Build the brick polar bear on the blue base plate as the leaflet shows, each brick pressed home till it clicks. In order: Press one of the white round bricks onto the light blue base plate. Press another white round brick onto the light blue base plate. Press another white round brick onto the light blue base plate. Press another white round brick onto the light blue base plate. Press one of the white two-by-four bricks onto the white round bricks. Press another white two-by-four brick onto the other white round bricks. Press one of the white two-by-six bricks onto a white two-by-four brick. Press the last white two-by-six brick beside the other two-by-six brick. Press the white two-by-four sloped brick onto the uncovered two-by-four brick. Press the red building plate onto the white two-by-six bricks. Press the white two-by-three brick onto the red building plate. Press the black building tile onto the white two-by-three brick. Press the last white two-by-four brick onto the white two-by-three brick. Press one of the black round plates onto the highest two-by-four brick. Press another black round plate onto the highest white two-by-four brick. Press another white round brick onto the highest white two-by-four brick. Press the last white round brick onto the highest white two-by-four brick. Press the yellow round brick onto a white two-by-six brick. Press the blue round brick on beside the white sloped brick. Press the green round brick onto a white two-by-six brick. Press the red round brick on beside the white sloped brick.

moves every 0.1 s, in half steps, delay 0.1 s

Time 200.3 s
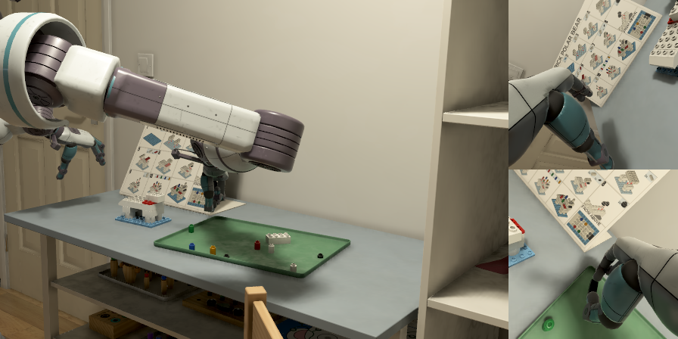C511 R466617723501600500522500598013t524534634i526579636m509555581e508547594 L359599760489588547426524437119t522514652i530370654m506370654e230564713

R448420506500522500500
R427438510498524499500
R409462511498524499500
R401484513498524499500
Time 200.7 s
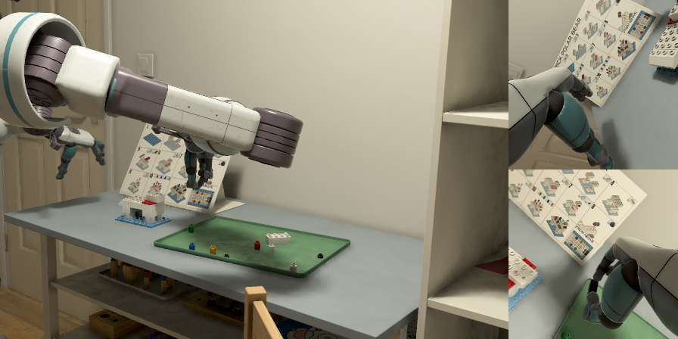C511 R452604725500600500538500592014t524534634i526579636m509555579e507549604 L359599760489588547426524437119t522514652i530370654m506370654e230564713

R401498513498524499500e467548594
R408508513498526499500e463544592
R421514511498524499500e458546582
R442516507498522499500e463542562
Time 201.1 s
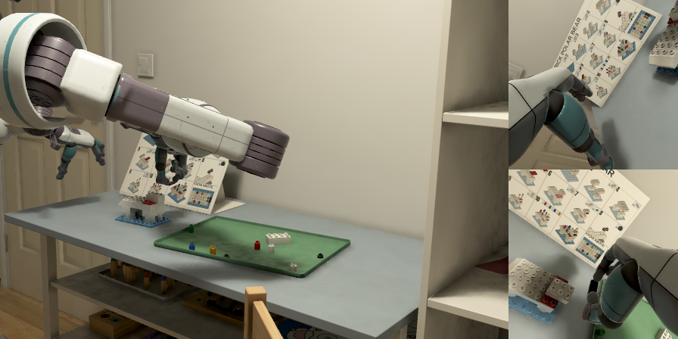C511 R433604727500600500555500584014t524534634i526579636m509555579e499559623 L359599760489588547426524437119t522514652i530370654m506370654e230564713

R463522503498518499500e472532544
R482522503500512500500
R493520500500506500500
R498512499
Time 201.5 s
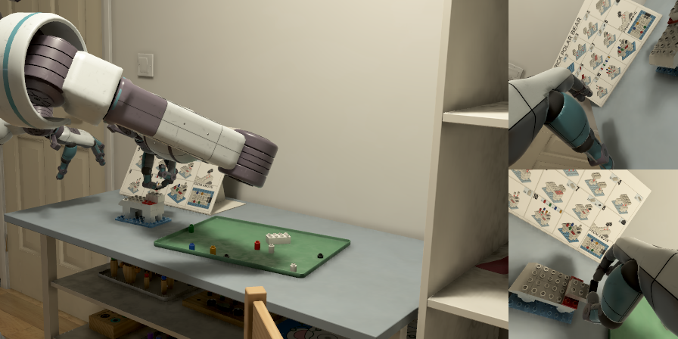C511 R427609728500600499563500578014t524534634i526579636m509555579e495564628 L359599760489588547426524437119t522514652i530370654m506370654e230564713

R500504500
hold
hold
R502500501500490500500
R503500502500484500500
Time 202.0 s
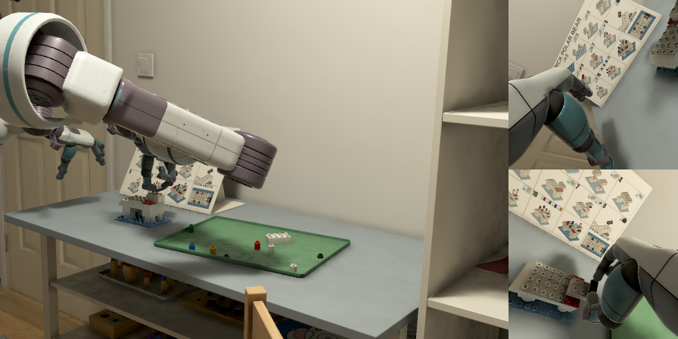C511 R427609728501600499561500580014t524534634i526579636m509555579e495564628 L359599760489588546426524437119t522514652i530370654m506370654e230564713

R503500502500488500500
R502502501
R500504500
R500506500
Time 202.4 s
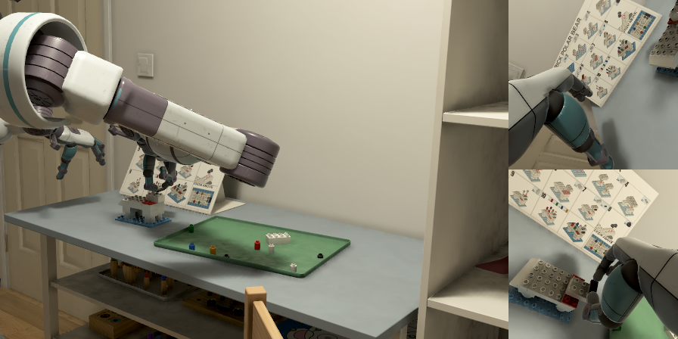C511 R428610728501600499556500583014t524534634i526579636m509555579e496563626 L359599760489588547426524437119t522514652i530370654m506370654e230564713

R500506500
R500506500
hold
hold
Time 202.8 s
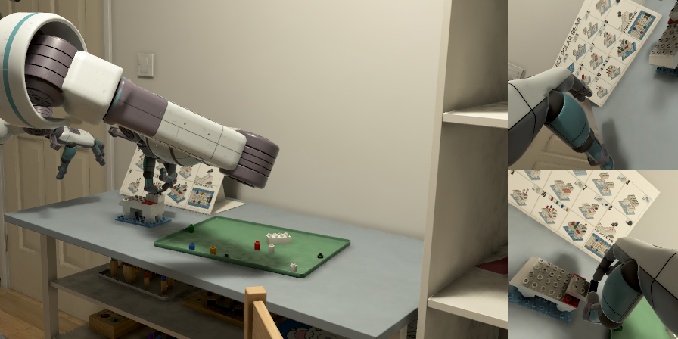C511 R428611728501600499556500583014t524534634i526579636m509555579e496564626 L359599760489588547426524437119t522514652i530370654m506370654e230564713

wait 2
R498502499
R498504499
R498504499
R500504500
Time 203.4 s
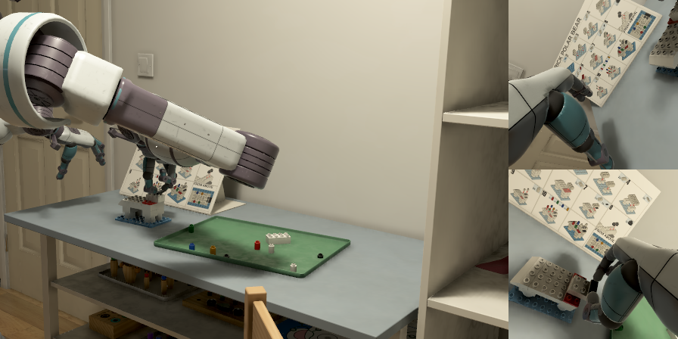C511 R428611728501600499556500583014t524534634i526579636m509555579e495564626 L359599760489588547426524437119t522514652i530370654m506370654e230564713

R500506500
hold
hold
R500498500
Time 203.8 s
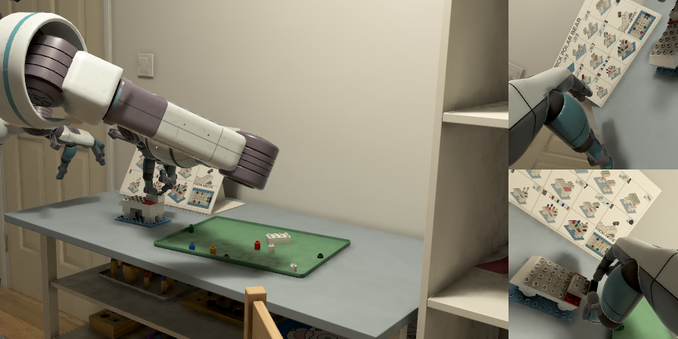C511 R428612728501600499556500583014t524534634i526579636m509555579e495564626 L359599760489588547426524437119t522514652i530370654m506370654e230564713

R500496500
R500496500
hold
hold
hold
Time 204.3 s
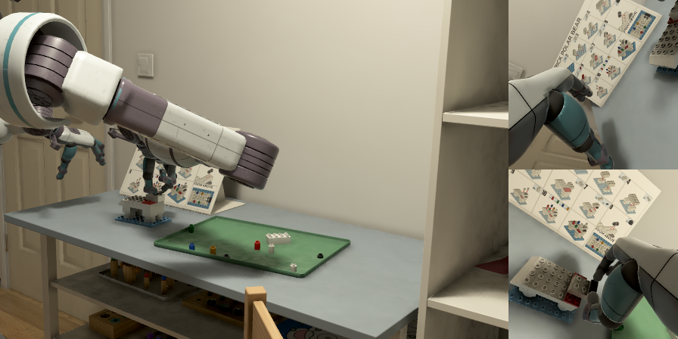C511 R428611728501600499556500583014t524534634i526579636m509555579e495564626 L359599760489588547426524437119t522514652i530370654m506370654e230564713

R500502500
R500504500
R500506500
hold
R500504500
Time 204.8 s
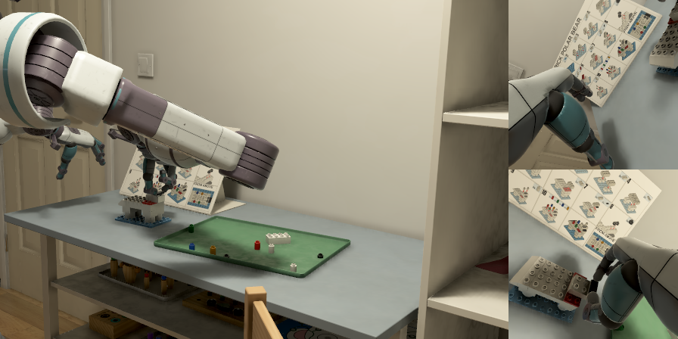C511 R428612728501600499556500583014t524534634i526579636m509555579e495564626 L359599760489588547426524437119t522514652i530370654m506370654e230564713

hold
hold
R500506500
hold
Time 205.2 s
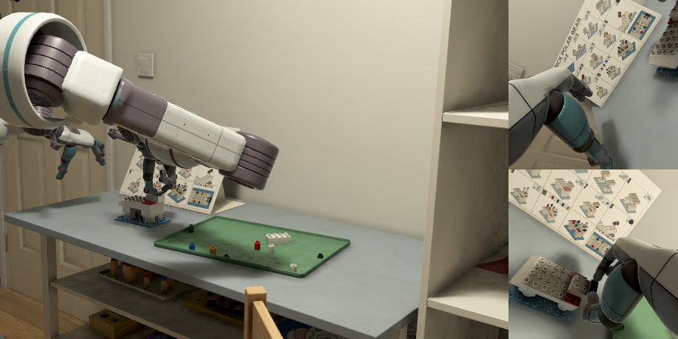C511 R428612728501600499556500583014t524534634i526579636m509555579e495565626 L359599760489588547426524437119t522514652i530370654m506370654e230564713

R500508500
R500508500
hold
R500506500
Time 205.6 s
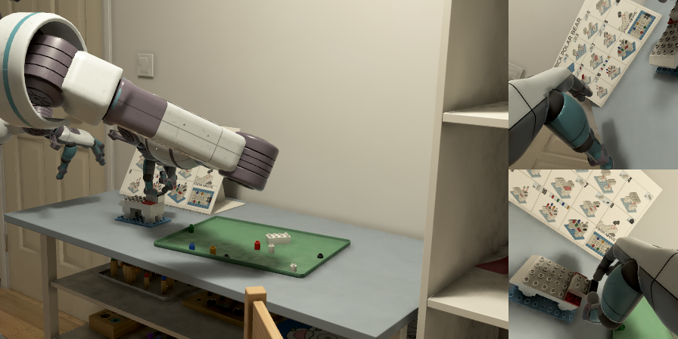C511 R428613728500600499556500583014t524534634i526579636m509555579e495565626 L359599760489588547426524437119t522514652i530370654m506370654e230564713

R500508500
hold
R500506500
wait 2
R500500500t500503499i501497499
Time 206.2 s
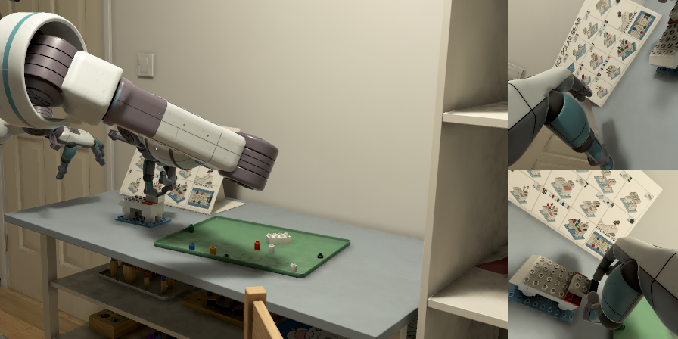C511 R428613728500600499556501583014t524534634i526580636m509555579e495565625 L359599760489588546426524437119t522514652i530370654m506370654e230564713

Rt501500500i500499500
Rt500499500i500501500
R500498500
R500490500t500498500i500502500
R500482500t500498500i500502500
R501486498t500495500i499506500m500499506
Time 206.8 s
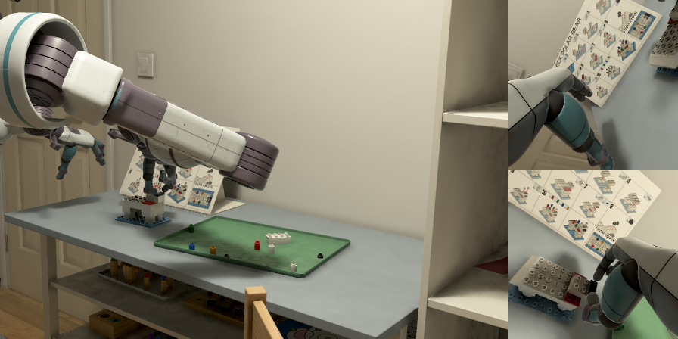C511 R428611728501600499556500583016t524532634i526581636m509555579e495564626 L359599760489588547426524437119t522514652i530370654m506370654e230564713

R500496496i499506500m500500507
Rt500498499i499505499m500500507
Rm500500507
Rt500501500m500499506
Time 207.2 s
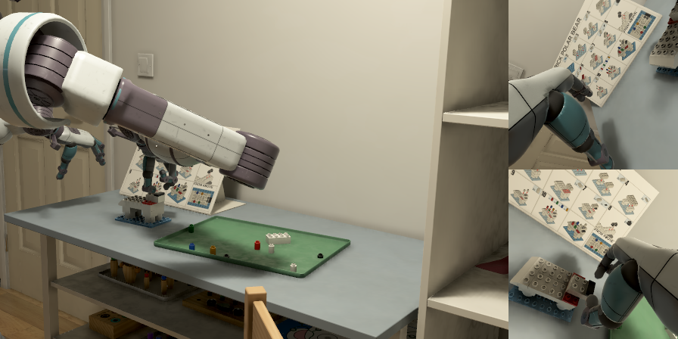C511 R428610727501600499556500583023t524528633i525587635m509555588e496564626 L359599760489588547426524437119t522514652i530370654m506370654e230564713

hold
Rt500502500i500498500m500500503
Rt500505500i501495500
hold
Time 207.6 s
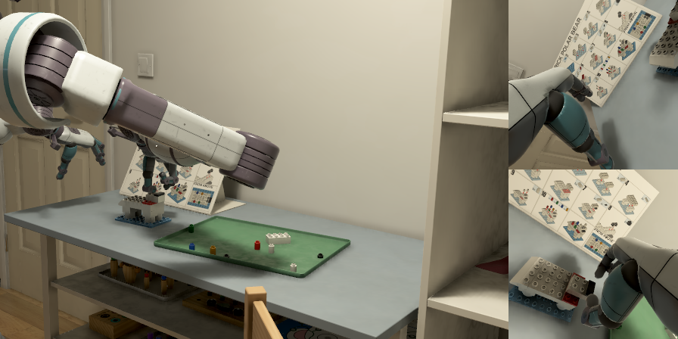C511 R428610727501600499556500583020t524530633i525586635m509554593e496564626 L359599760489588547426524437119t522514652i530370654m506370654e230564713

Ri501495500
Rt500502500i500495500
hold
Rt500502500i500496501
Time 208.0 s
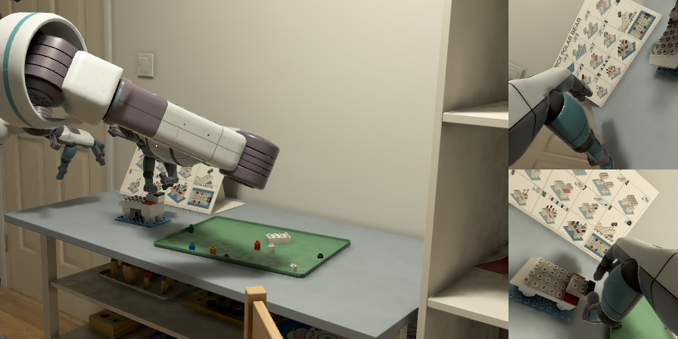C511 R428610727501600499556500583013t524534633i526580635m509554593e496564626 L359599760489588547426524437119t522514652i530370654m506370654e230564713

Rt500503500i501495501
Rt500503500i501495500
Rt500503500i501494500
Rt500503500i500495500
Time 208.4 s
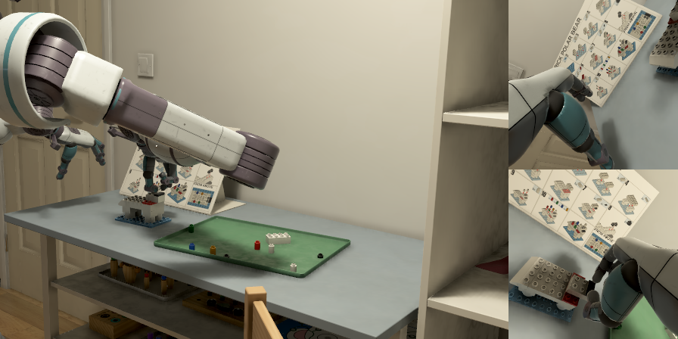C511 R428610727501600499556500583007t524537634i527574636m509554593e496564626 L359599760489588547426524437119t522514652i530370654m506370654e230564713

Rt500504500
Rt500504500
Rt500505500
Rt500505500
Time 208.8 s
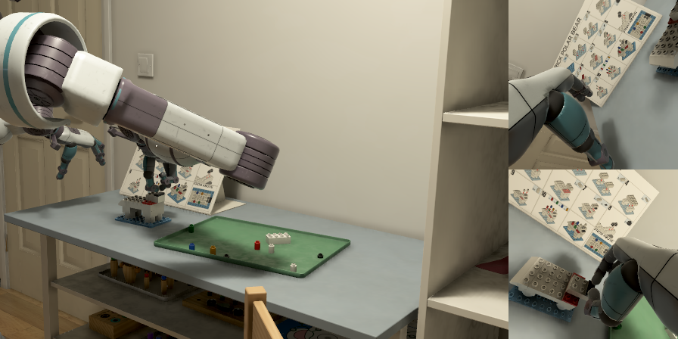C511 R428610727501600499556500583000t524542634i527571636m509554593e496564626 L359599760489588547426524437119t522514652i530370654m506370654e230564713

R500502500t500500499i500499499
R500506500t500501498i501497498m500500498
R500512500t500502500i500500499m499500500
R500516500i500501500
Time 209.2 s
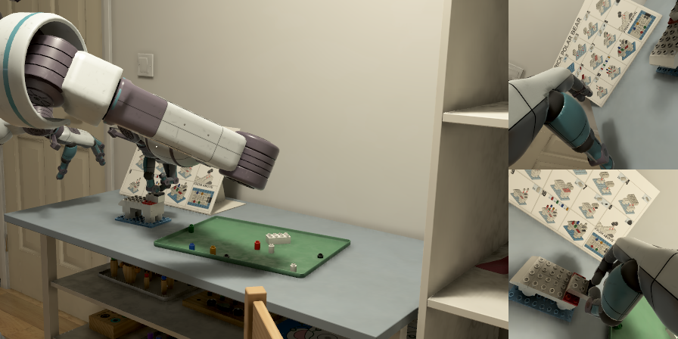C511 R428611727501600499556501583000t524544632i528569634m509554592e495565625 L359599760489588547426524437119t522514652i530370654m506370654e230564713

R500516500m500500501
R500516500t500499500
Rt500501499i500499500m500500499
R502512501t500503499i500497500m500499496
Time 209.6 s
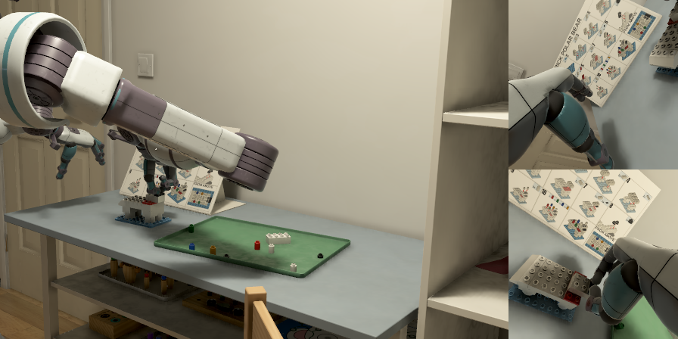C511 R428612727501600500556500583000t524546632i528569633m508554593e495565625 L359599760489588547426524437119t522514652i530370654m506370654e230564713

R500510500t500504499i500496500
R498508499m500500496
Rm500500496
Ri500500501m500500496
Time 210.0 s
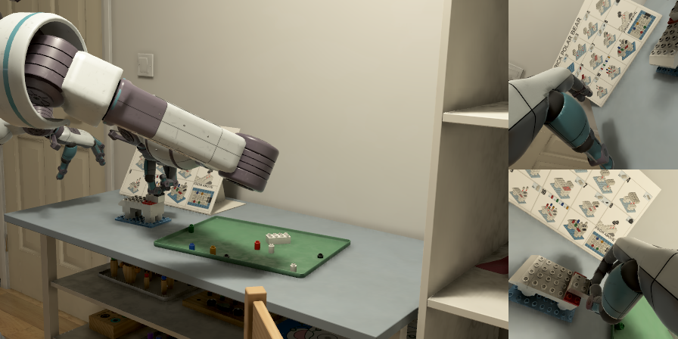C511 R428612728501600500556500583000t524549631i528566633m508554588e495565625 L359599760489588547426524437119t522514652i530370654m506370654e230564713

Ri499501501m500500496
Rt500500501i499502502m500500496
R500500500500500500500t500499501m500500498
Rt500497501i499503502m500500501
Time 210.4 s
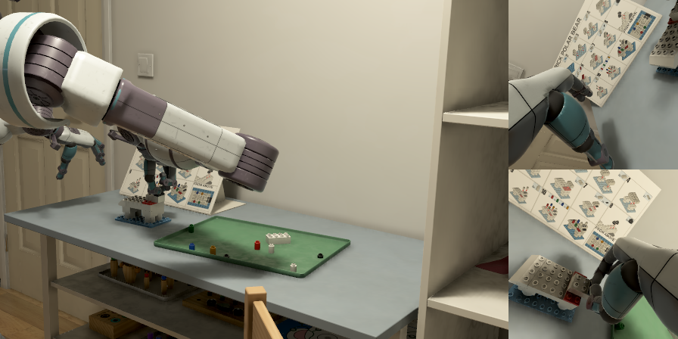C511 R428612727500600500556500583000t524549632i528567633m508554583e495565625 L359599760489588547426524437119t522514652i530370654m506370654e230564713

R500500500t500495501i499506502m500500506
R500492500t500494501i499508502m500500505
R500482500t500495501
R500474500m500500503
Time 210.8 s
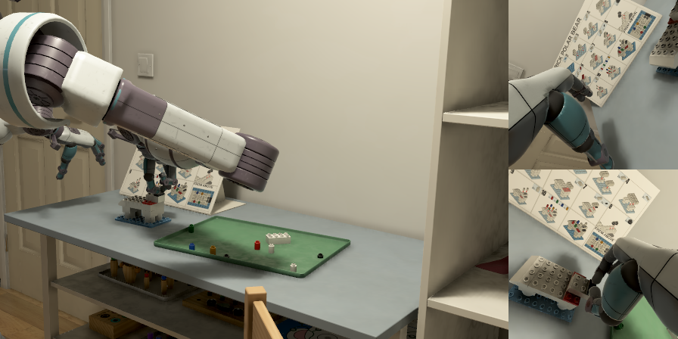C511 R428610727500600500556500583001t524543633i527574636m508554588e495565625 L359599760489588547426524437119t522514652i530370654m506370654e230564713

R500472500498500499500
R500476500m500501504
R498480499
R500488500
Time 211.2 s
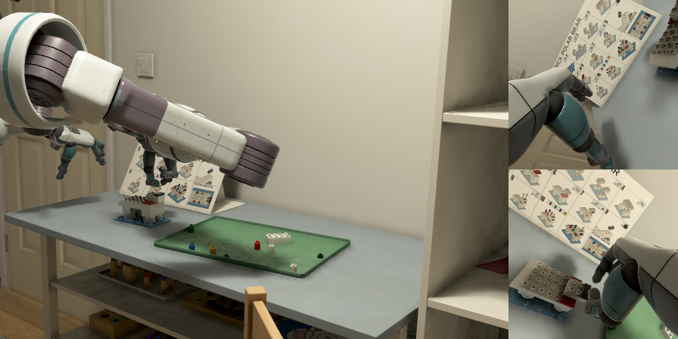C511 R428605727501600499556500583003t524541633i527575636m509554592e496563626 L359599760489588547426524437119t522514652i530370654m506370654e230564713

Rm500500501
R500500500
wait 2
Rt500496505i498506507
Rt500481516i496522517
Rt502461520i495542518
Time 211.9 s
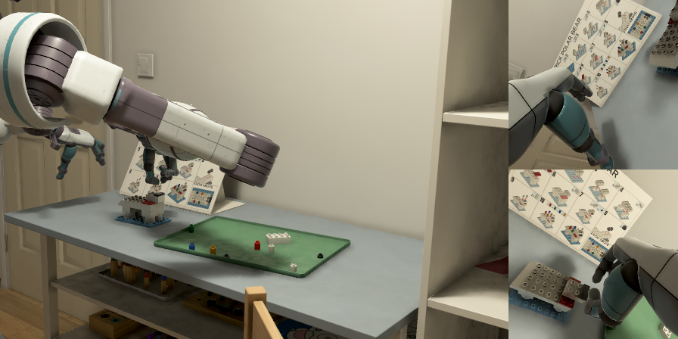C511 R428605727501600499556500583007t524539636i526579640m509554593e496563627 L359599760489588547426524437119t522514652i530370654m506370654e230564713

Rt500455513i497542509
Rt499466504
Rt496482498i500514497
Rt497492498
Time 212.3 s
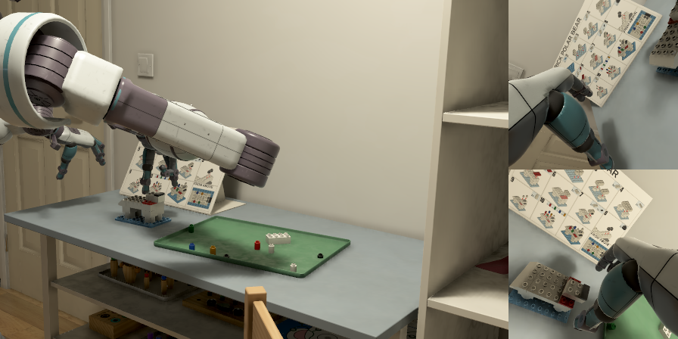C511 R428605727501600499556500583077t524492653i521624654m509554593e496563627 L359599760489588547426524437119t522514652i530370654m506370654e230564713

hold
hold
hold
Rt500499500
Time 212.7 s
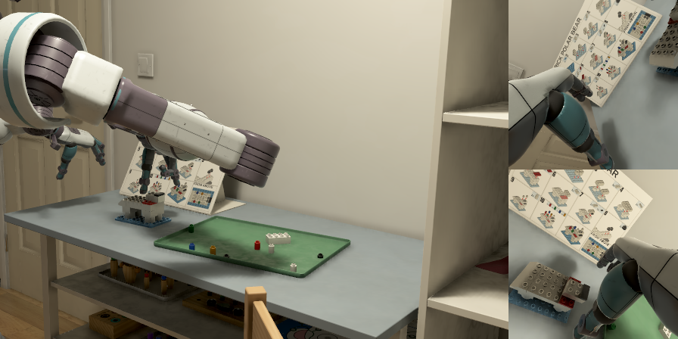C511 R428605727501600499556500583085t521487652i521629653m509554593e496563627 L359599760489588547426524437119t522514652i530370654m506370654e230564713

hold
hold
R503486499500488500500t500506501i500492502
R507474497500474500500t500510501i500488502
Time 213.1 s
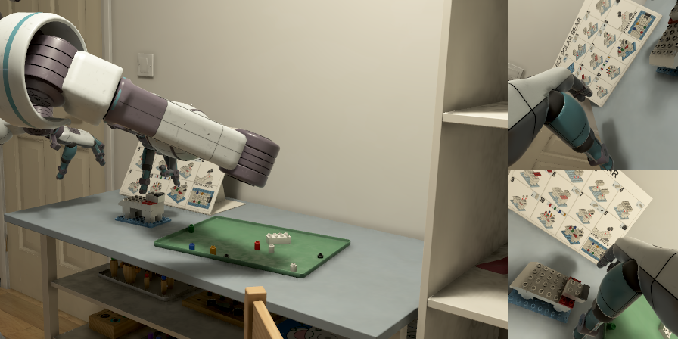C511 R428604727501600499553500585084t521487652i521628653m509554593e497562626 L359599760489588546426524437119t522514652i530370654m506370654e230564713

R521470492500460500500t500511501i500486502e537452450
R537474485501448503500t500510500i500488500e545442422
R557478476501438503500t500510500i500489500e548432396
R570482470501434503500t500511500i500496500e545426387
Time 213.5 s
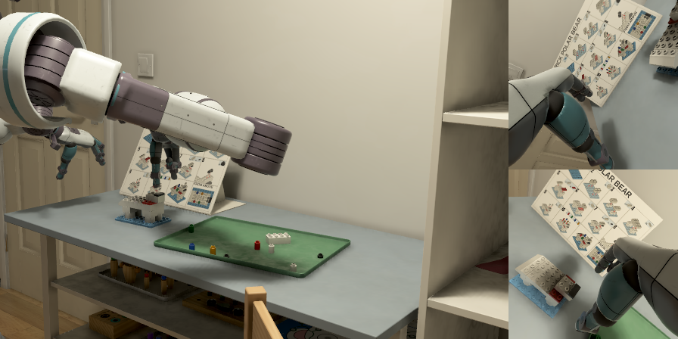C511 R435598724502600499519501598061t521501653i521610654m509554593e505550611 L359599760489588546426524437119t522514652i530370654m506370654e230564713

R578484467501436503500t500506500i500496500e534428392
R581488467501440503500t500502500i500499500e525428403
R583492466501446503500t500503500i500495500m500500499e517436417
R588494466501450503500t500502500i500499500m499500500
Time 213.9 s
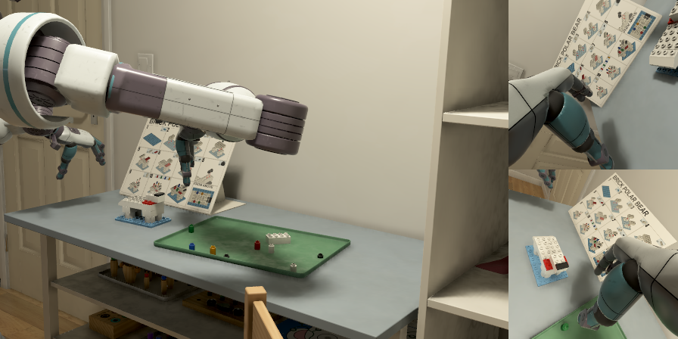C511 R452595717502600500473501596053t522507653i521607655m509554593e511536591 L359599760489588547426524437119t522514652i530370654m506370654e230564713

R589496465500450504500t500503500i500497500m500500499
R592498464500452504500t500501500i500501500m500500501
R594500463499452502500
R598502461499450502500
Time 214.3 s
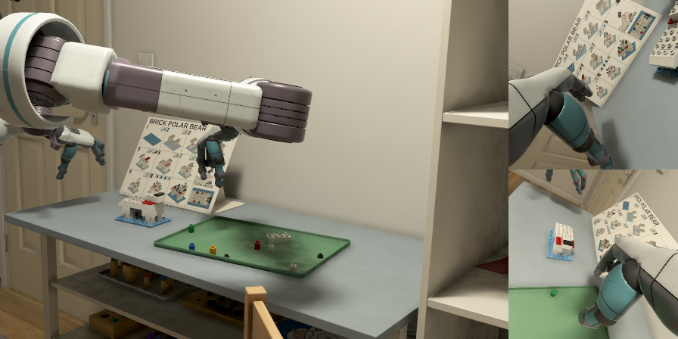C511 R472595709501600501440500580050t522510653i521606655m508554593e512530581 L359599760489588547426524437119t522514652i530370654m506370654e230564713

R602508459497446501500
R605514458498440499500
R604522460497436501500e500512531
R598530461497434501500e499520544
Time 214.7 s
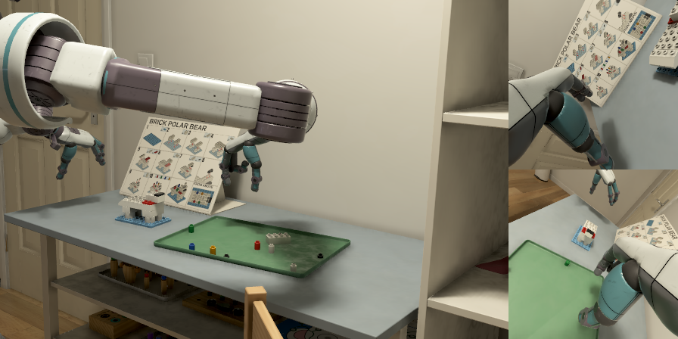C511 R494597700500600501412499547050t522510653i521606655m508554593e512531582 L359599760489588547426524437119t522514652i530370654m506370654e230564713

R589538465497432498500e498526555
R574548470497434498500e496528561
R557554478497440498500e494528564
R541560483495448497500e494520557
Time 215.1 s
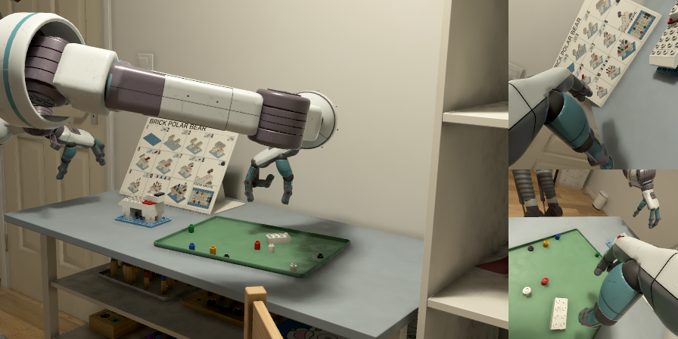C511 R510607694499600501400499500050t522510653i521606655m508554593e511537593 L359599760489588547426524437119t522514652i530370654m506370654e230564713

R528560489495456497500
R516556493498466496500
R507546497498478496500
R502534497497488498500
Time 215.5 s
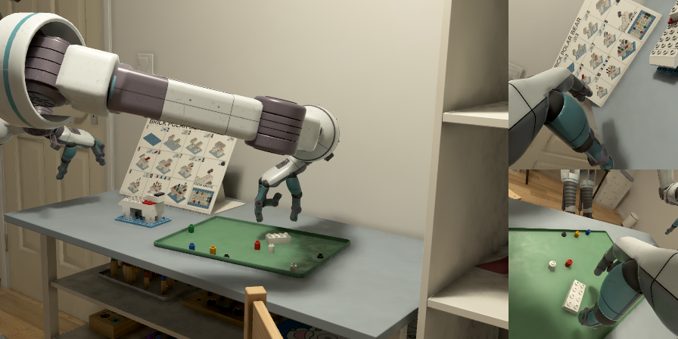C511 R514618692499600500403499475050t522510653i521606655m508554593e509541601 L359599760489588547426524437119t522514652i530370654m506370654e230564713

R501516498
hold
hold
hold
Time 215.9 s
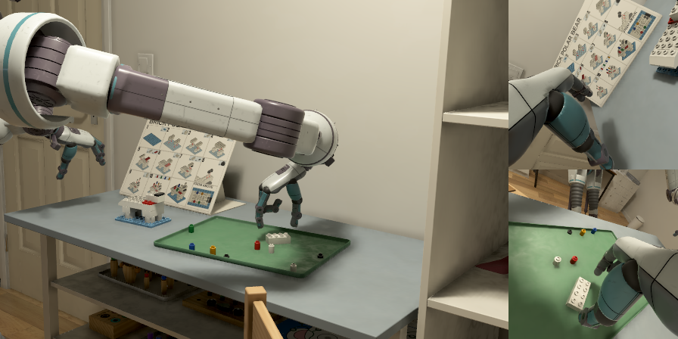C511 R515620692500600499404499473050t522510653i521606655m508554593e509542602 L359599760489588547426524437119t522514652i530370654m506370654e230564713

R501504491
R503508483
R505518484
R502526492
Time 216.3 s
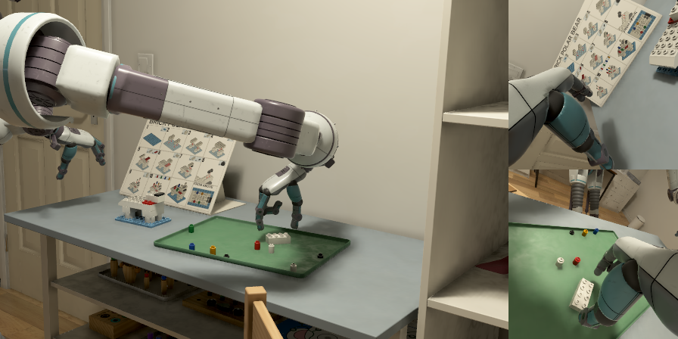C511 R515622689500600499404500473050t522510653i521606655m508554593e509542600 L359599760489588547426524437119t522514652i530370654m506370654e230564713

R501528498
R500524500
R500518500
R500514500
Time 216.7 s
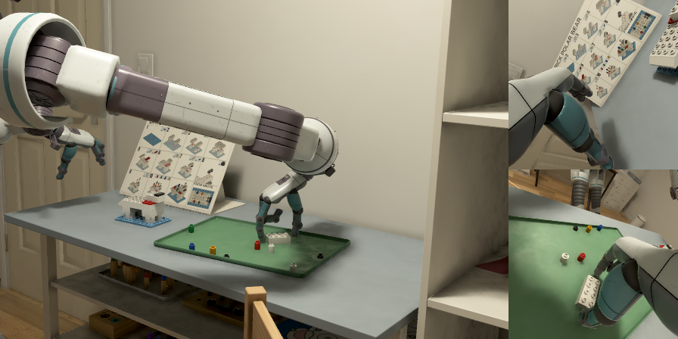C511 R515628689500600499404499473050t522510653i521606655m508554593e508544601 L359599760489588546426524437119t522514652i530370654m506370654e230564713

R500508500
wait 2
Rt500502500i500498500
Rt500506500i500495500
Ri500495500
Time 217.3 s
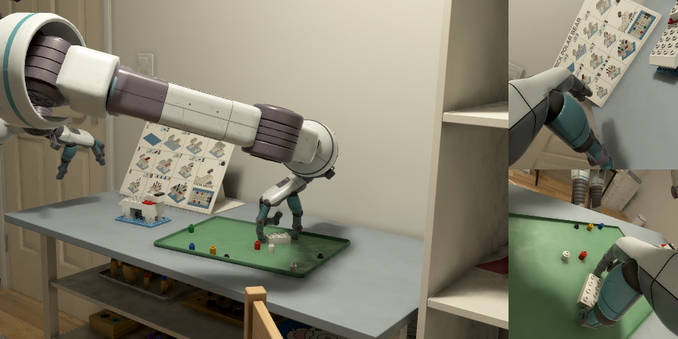C511 R515629689500600499404500473048t522511653i521604655m508554593e508545601 L359599760489588547426524437119t522514652i530370654m506370654e230564713

Rt500505500i500495500
Rt500504500i500495500
Rt500504500i500495500
Rt500504500i500495500
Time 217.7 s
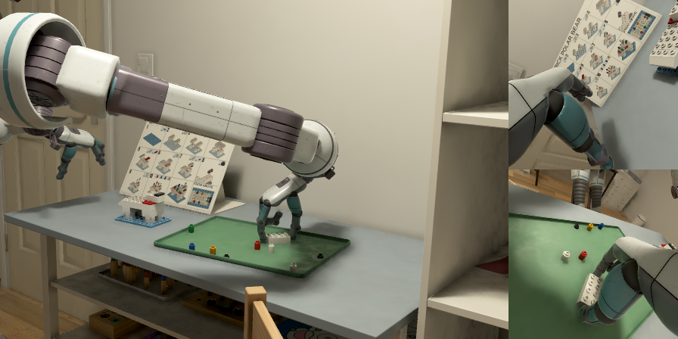C511 R515629689500600499404500473039t522517653i521598655m508554593e508545601 L359599760489588547426524437119t522514652i530370654m506370654e230564713

Rt500504500i501495500m500500499
Rt501516498i502484498m500500496
Rt502528495i504473495
Rt502531494i504471494m500500496
Rt502532494i504469493m500500496
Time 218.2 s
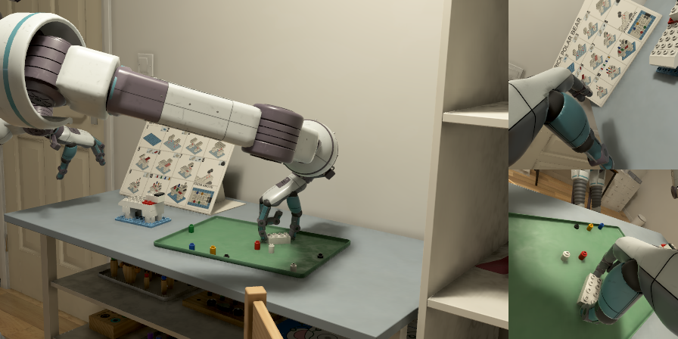C511 R515629689500600499404500473037t522519653i522596655m508554590e508545601 L359599760489588547426524437119t522514652i530370654m506370654e230564713

R500494500m500500496
R498474499501498498500m500500496
R496452502501494498500m500500496e506476494
R487432506500490500500e507472500
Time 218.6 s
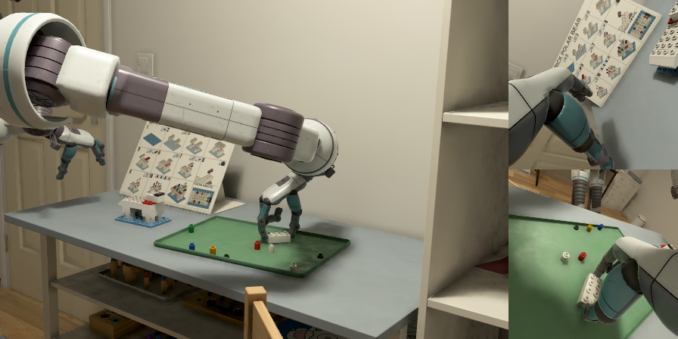C511 R515625689501600499404500471036t521519653i521596654m508555585e509542600 L359599760489588547426524437119t522514652i530370654m506370654e230564713

R475420511499488502500m500500496e505474503
R456420518499484502500
R441422528500480500500t503531493m501501497
R424438534498480499500
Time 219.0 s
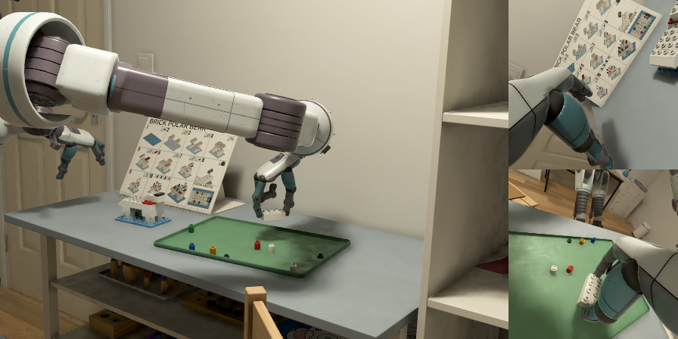C511 R508608692500600500408500461036t521519653i521596654m508555581e510538602 L359599760489588547426524437119t522514652i530370654m506370654e230564713

R415450537497480501500
R410466541499480502500e493502547
R407476542499482502500e491504550
R404482543499484502500e488510556
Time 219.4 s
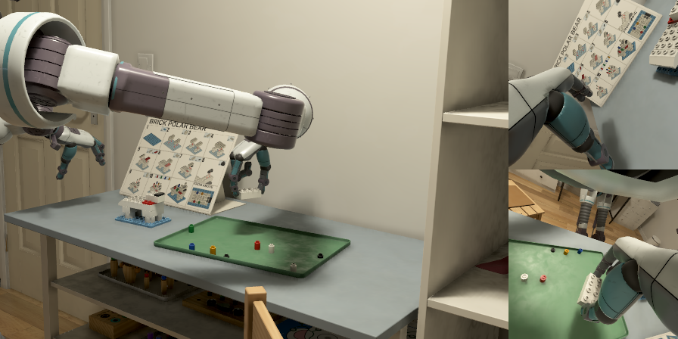C511 R492599700501600500414501449036t521519653i521597654m509556579e509538609 L359599760489588547426524437119t522514652i530370654m506370654e230564713

R404488543499484502500e483514560
R404494543499486502500e479516562
R403498545500486500500e477514565
R402502543500486500500e473518568
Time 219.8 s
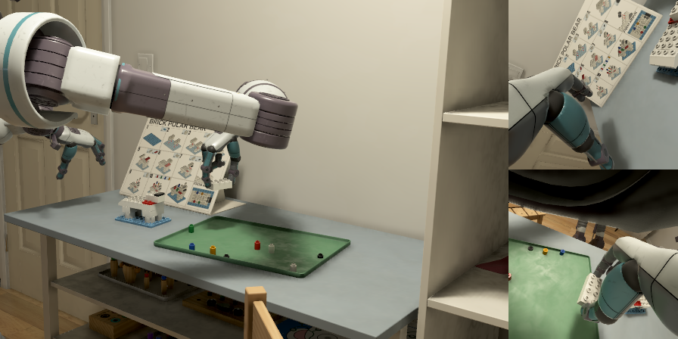C511 R468596710501600499421500438036t521519653i521597654m509556579e504541626 L359599760489588547426524437119t522514652i530370654m506370654e230564713

R403502542501484503500e470518569
R404502543501484503500e467516571
R404504543500484500500e462512575
R404508543500480500500e462490580
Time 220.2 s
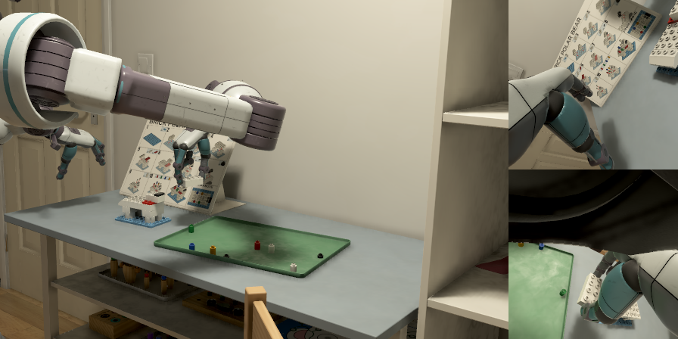C511 R446596720501600499429500429036t521519653i521597654m509556579e496544642 L359599760489588547426524437119t522514652i530370654m506370654e230564713

R404510543502478501500e458488577
R414512539502480501500e455502571
R427518533500480500500e457496563
R449524523500480500500e467484550
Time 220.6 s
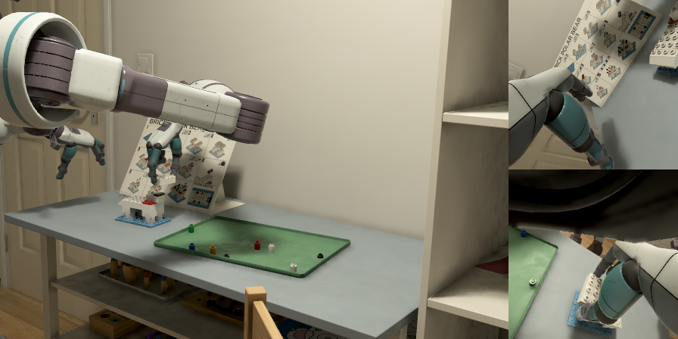C511 R426599728501600499441500419036t521519653i521597654m509556579e487543658 L359599760489588546426524437119t522514652i530370654m506370654e230564713

R467524515502482501500e478488533
R485528505502488501500
R497526501
R500514500
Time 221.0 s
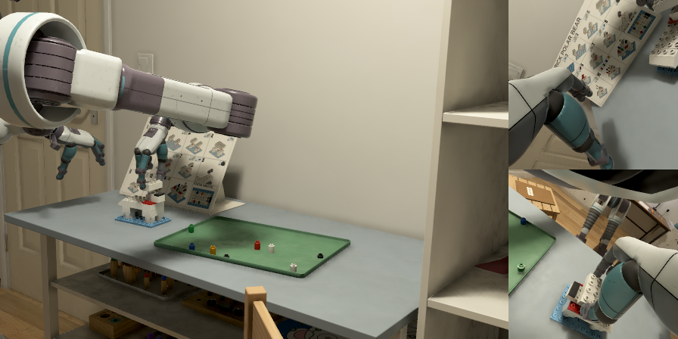C511 R420605731501600499451500413036t521519653i521597654m509556579e483542663 L359599760489588546426524437119t522514652i530370654m506370654e230564713

hold
hold
hold
R503500502498502499500
R505500503t504531494m500500499
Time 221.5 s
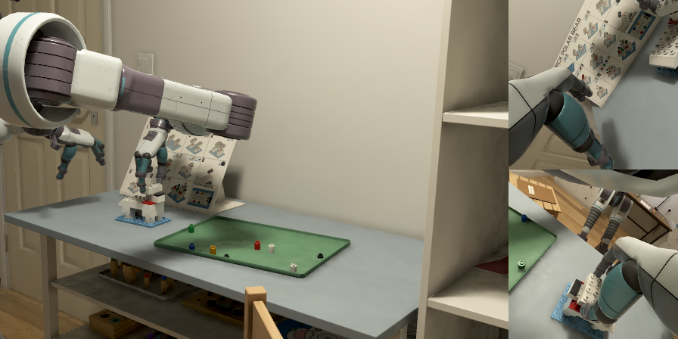C511 R420606731501600500451500413036t521519653i521597654m509556579e483543663 L359599760489588547426524437119t522514652i530370654m506370654e230564713

R504500500
R503502499
hold
R500504500
